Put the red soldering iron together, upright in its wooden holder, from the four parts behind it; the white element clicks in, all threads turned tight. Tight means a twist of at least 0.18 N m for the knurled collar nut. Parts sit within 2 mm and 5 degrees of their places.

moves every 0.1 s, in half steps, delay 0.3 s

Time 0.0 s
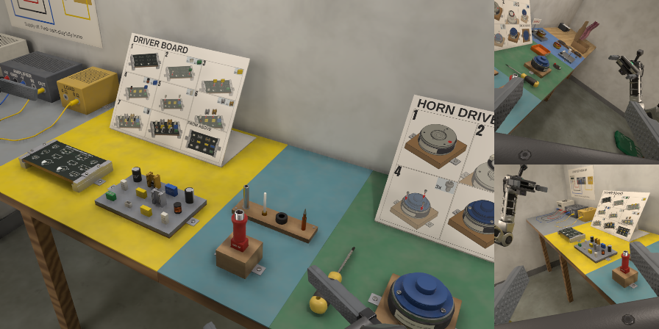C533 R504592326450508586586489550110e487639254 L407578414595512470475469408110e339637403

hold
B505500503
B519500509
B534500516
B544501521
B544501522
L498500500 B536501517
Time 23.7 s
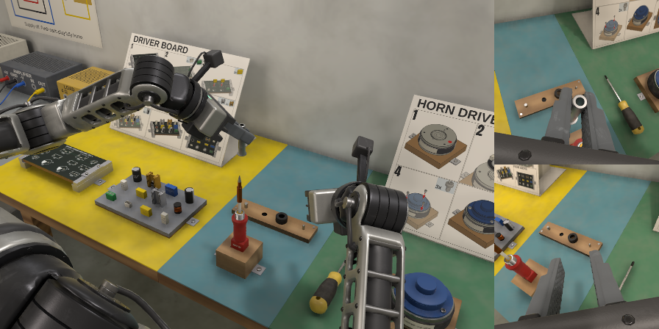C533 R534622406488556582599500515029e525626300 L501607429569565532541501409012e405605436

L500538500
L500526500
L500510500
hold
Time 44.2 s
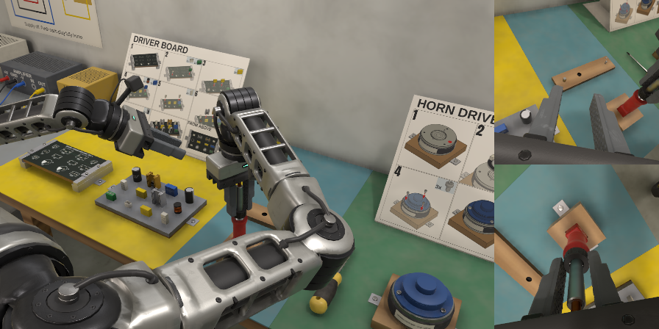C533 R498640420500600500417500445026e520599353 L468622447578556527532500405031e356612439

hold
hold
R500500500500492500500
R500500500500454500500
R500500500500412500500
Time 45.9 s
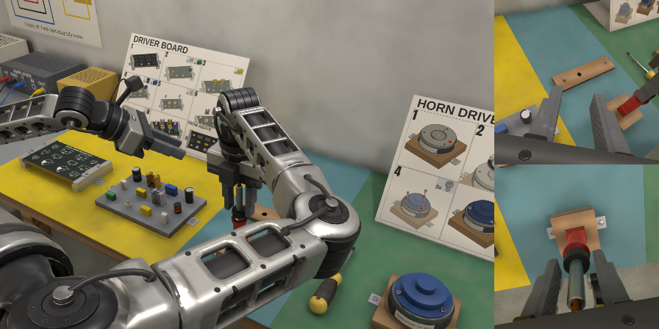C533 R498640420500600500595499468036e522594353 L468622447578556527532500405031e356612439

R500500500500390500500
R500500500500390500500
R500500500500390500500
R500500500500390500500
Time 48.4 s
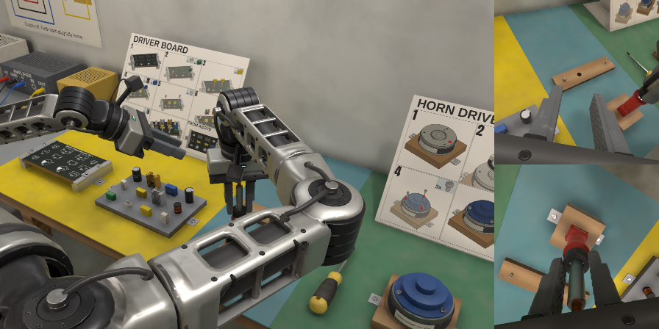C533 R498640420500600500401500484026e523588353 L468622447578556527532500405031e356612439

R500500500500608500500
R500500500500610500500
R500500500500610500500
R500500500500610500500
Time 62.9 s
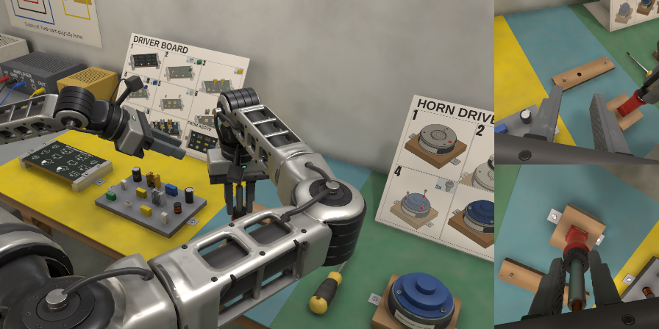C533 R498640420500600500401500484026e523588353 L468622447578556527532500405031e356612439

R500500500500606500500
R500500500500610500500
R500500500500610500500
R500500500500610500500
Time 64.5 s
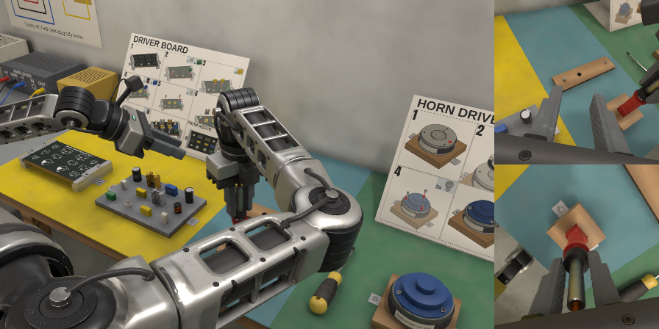C533 R498640420500600500594500534026e522592353 L468622447578556527532500405031e356612439

R500500500500610500500
R500500500500610500500
R500500500500610500500
R500500500500610498500e496514502
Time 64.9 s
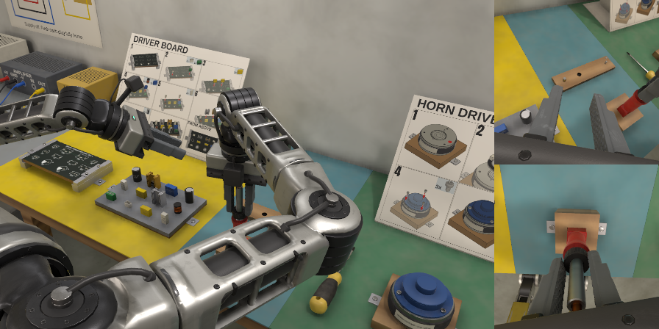C533 R498640420500600500588500453026e522593353 L468622447578556527532500405031e356612439

R500500500500610498500
R500500500500610500500
R500500500500610500500
R500500500500610500500
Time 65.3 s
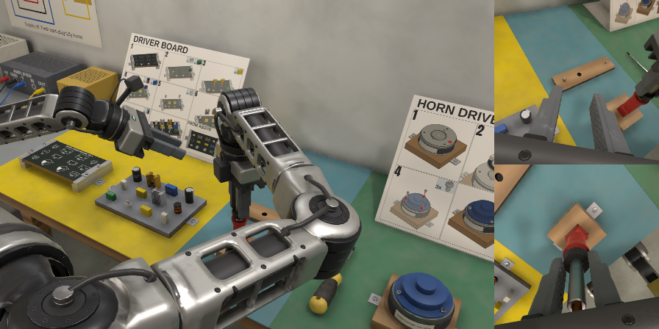C533 R498640420500600500524500403026e521595353 L468622447578556527532500405031e356612439

R500500500500610500500
R500500500500604500500
R500500500500564500500
R500500500500522500500
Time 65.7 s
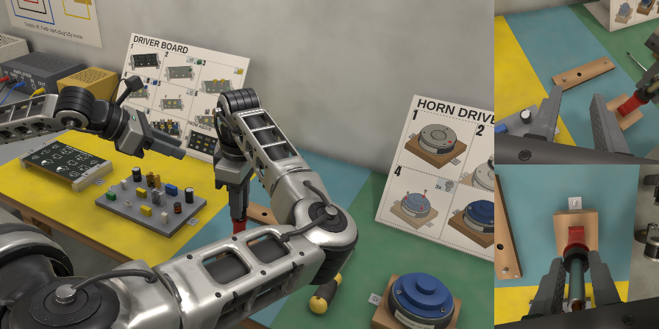C533 R498640420500600500444500417026e521597353 L468622447578556527532500405031e356612439

hold
hold
R500500500500500500510
R500500500500500500509
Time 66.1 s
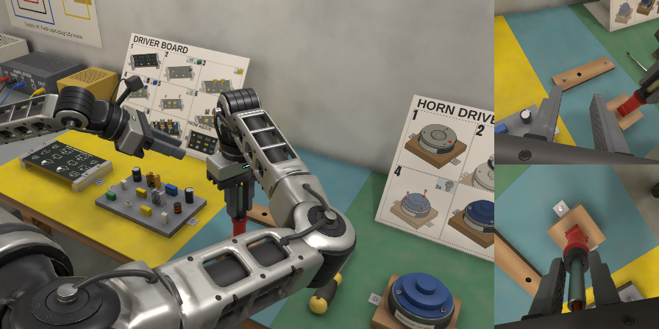C533 R498640420500600500417500445026e521598353 L468622447578556527532500405031e356612439

hold
hold
R500500500500492500500
R500500500500454500500
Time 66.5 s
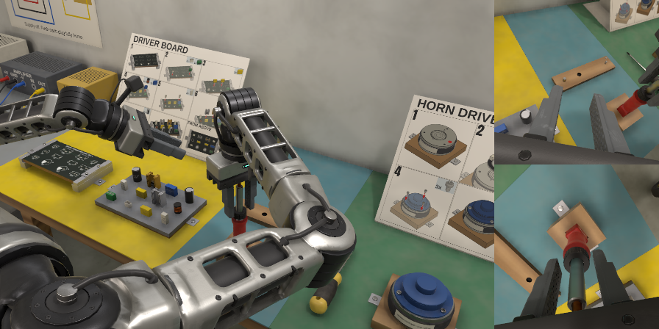C533 R498640420500600500416500445035e521598353 L468622447578556527532500405031e356612439

R500500500500412500500
R500500500500394500500
R500498500500390500500
R500498500500390500500
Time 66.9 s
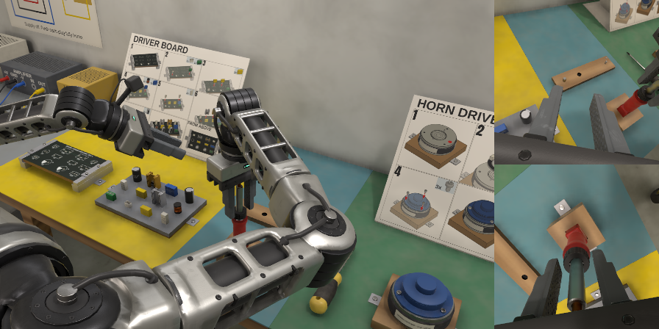C533 R498640420500600500432500426035e521597353 L468622447578556527532500405031e356612439

R500500500500390500500
R500500500500390500500
R500500500500390500500
R500500500500390500500
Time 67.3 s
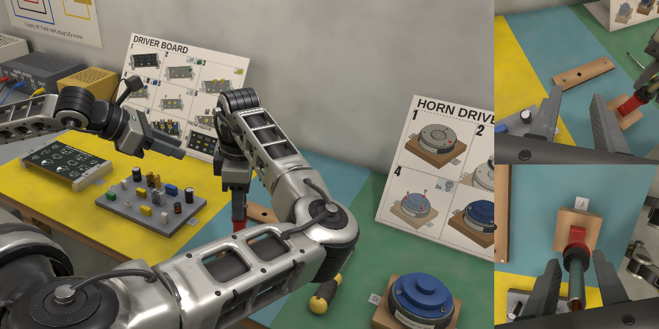C533 R498640420500600500509500400035e521595353 L468622447578556527532500405031e356612439

R500500500500390500500
R500500500500390500500
R500500500500390500500
R500500500500390500500
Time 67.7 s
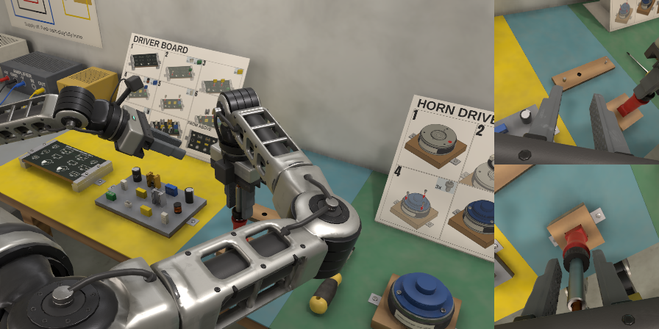C533 R498640420501600500580499440035e522593353 L468622447578556527532500405031e356612439

R500498500500390500500
R500498500500390500500
R500500500500390500500
R500500500500390500500
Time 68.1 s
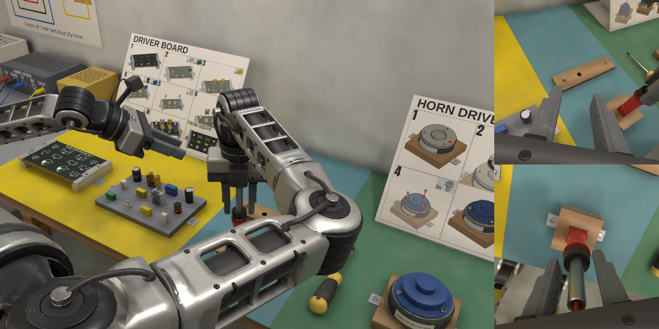C533 R498640420501600500598499519035e522592353 L468622447578556527532500405031e356612439

R500500500500390500500
R500500500498390500500
R500500500498390500500
R500500500500390500500
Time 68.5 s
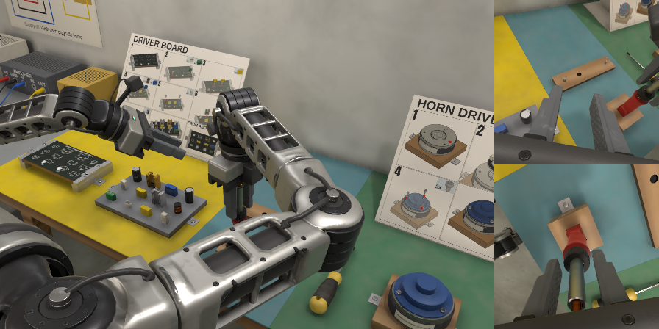C533 R498640420501600500551500586035e523590353 L468622447578556527532500405031e356612439

R502500500500392500500
R500500500500390500500
R500500500500390500500
R500500500500390500500
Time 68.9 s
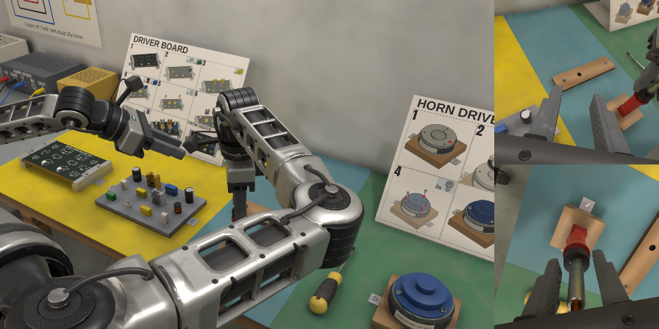C533 R498640420501600500471500596035e523589353 L468622447578556527532500405031e356612439

R500500500498390500500
R500500500498390500500
R500498500500398500500
R500500500500436500500
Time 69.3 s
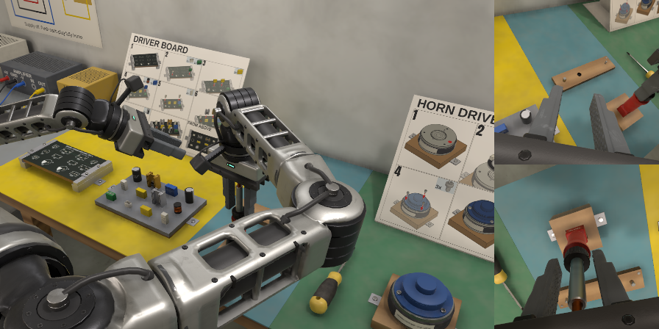C533 R498640420500600500409500542035e523588353 L468622447578556527532500405031e356612439

R500500500
hold
hold
R500500500500500500484
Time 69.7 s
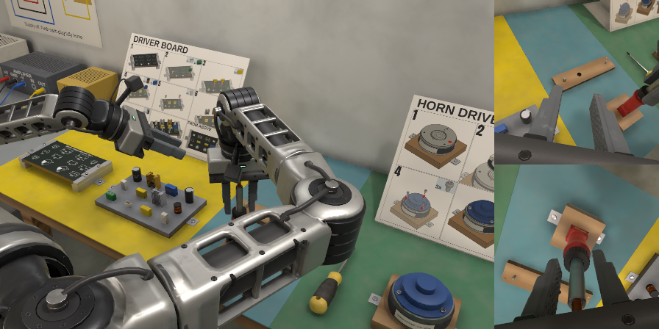C533 R498640420500600500401500484035e523588353 L468622447578556527532500405031e356612439

hold
hold
hold
R500500500500526500500
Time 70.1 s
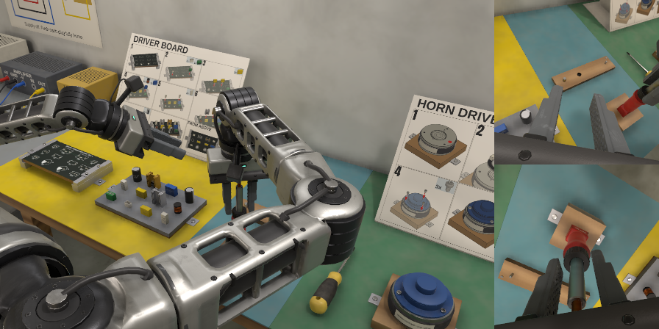C533 R498640420501600500401500484026e523588353 L468622447578556527532500405031e356612439

R500500500500570500492
R500500500500600500500
R500500500500608500500
R500500500502610500500
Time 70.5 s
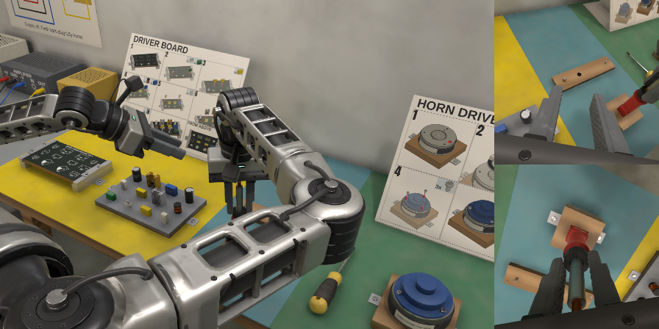C533 R498640420500600500400501509025e523588353 L468622447578556527532500405031e356612439

R500500500502610500500
R500500500500610500500
R500500500500610500500
R500500500500610500500
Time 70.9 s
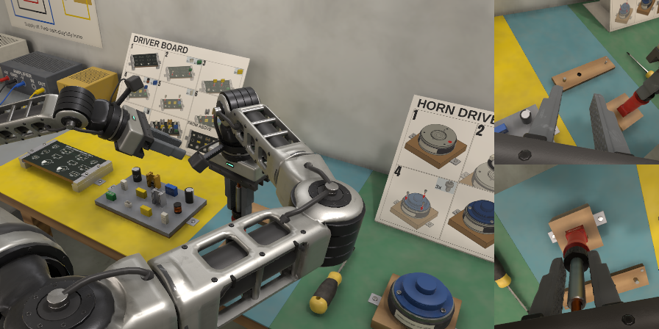C533 R498640420501600500439500579025e523589353 L468622447578556527532500405031e356612439

R500500500500610500500
R500500500500610500500
R500500500502610500500
R500500500502610500500
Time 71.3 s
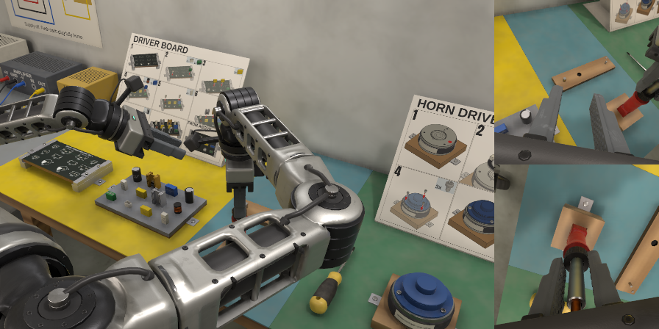C533 R498640420500600499518500598025e522590353 L468622447578556527532500405031e356612439

R500500500500610500500
R500500500500610500500
R500500500500610500500
R500500500500610500500
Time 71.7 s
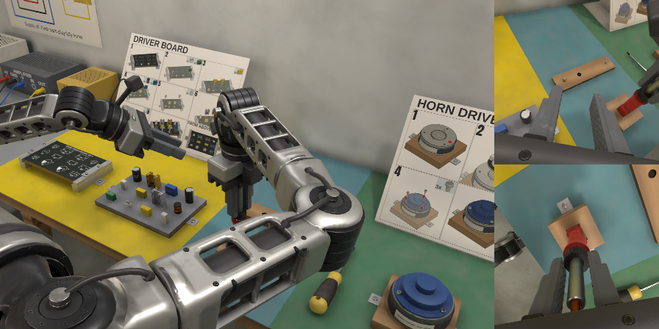C533 R498640420500600500585500553025e522591353 L468622447578556527532500405031e356612439

R500500500500610500500
R500500500500610500500
R500500500500610500500
R500500500500610500500e496516502
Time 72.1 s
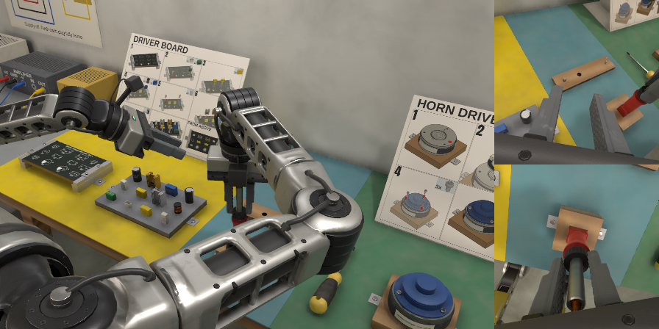C533 R498640420500600500596500472025e522592353 L468622447578556527532500405031e356612439

R500500500500610500500
R500500500500610500500
R500500500500612500500
R500500500500612500500
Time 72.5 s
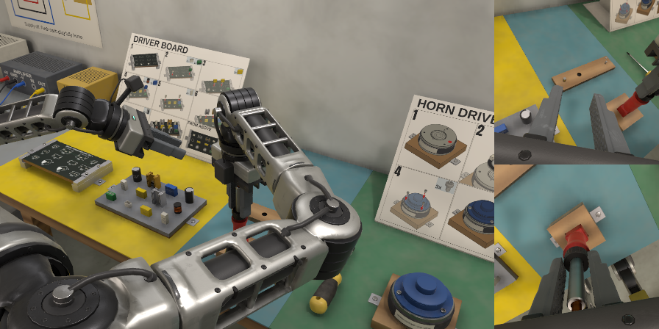C533 R498640420500600500544500410025e522595353 L468622447578556527532500405031e356612439

R500500500500612500500
R500500500500590500500
R500500500500544500500
hold
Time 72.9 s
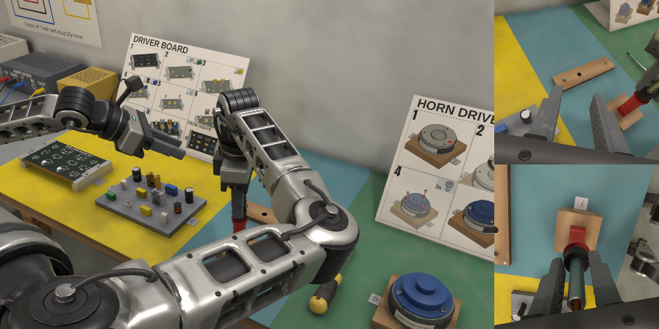C533 R498640420501600500464500407026e521597353 L468622447578556527532500405031e356612439

hold
R500500500500504500515
hold
hold
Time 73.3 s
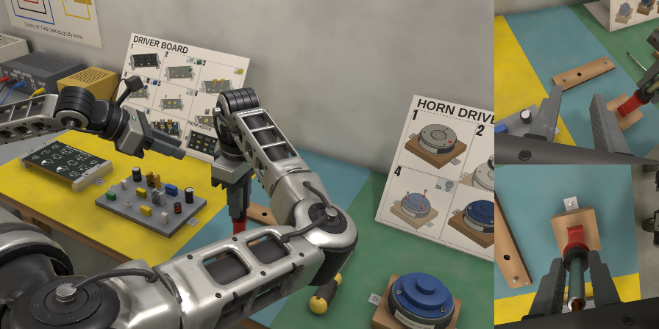C533 R498640420501600500448500415025e521597353 L468622447578556527532500405031e356612439

hold
R500498500
R500488500
R500470500
R500448500e504464504
